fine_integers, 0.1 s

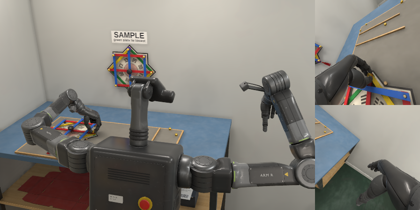R 365 -412 278, 0 0 -100, 100 0 0, 96, tips 15 -12 123, 21 106 124, 4 106 125, -13 107 122, -28 104 102. L 559 431 42, 0 0 -100, -50 87 0, 6, tips 15 -36 124, 24 -57 125, 6 -57 125, -10 -40 64, -21 -39 57. Base. Camera -858 -352 853, 88 26 -39, 28 -96 -3
36493,-41173,27761,-22205,-22200,15,9600,1497,-1196,12309,2111,10565,12424,396,10618,12530,-1254,10668,12163,-2815,10435,10223,55894,43130,4239,-8053,30347,23,584,1529,-3601,12418,2377,-5696,12547,574,-5675,12490,-960,-4014,6358,-2095,-3873,5723,0,0,0

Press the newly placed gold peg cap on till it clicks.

36516,-41183,27743,-22200,-22198,12,9600,1493,-1193,12310,2113,10562,12425,394,10616,12531,-1256,10666,12164,-2816,10434,10224,55955,43120,4331,-8051,30344,18,0,1627,-4645,12110,2276,-5158,12373,552,-5270,12314,-961,-4016,6055,-2004,-3947,5513,3,-3,-2
